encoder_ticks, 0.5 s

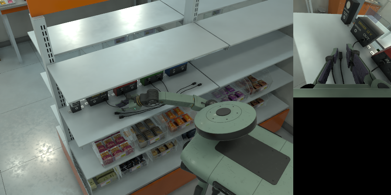R joints 76 99 -67 119 -91 52 3, 778 -8 69, 74 39 -55, 61 -73 30, 24. Torso joints 598. Base. Camera -132 809 1251, 48 -57 -67, -76 -65 1
2917,3179,1291,3406,1017,2644,2084,24,598,0,0,2048

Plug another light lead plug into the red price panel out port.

2915,3155,1276,3409,1023,2631,2011,24,598,0,0,2048
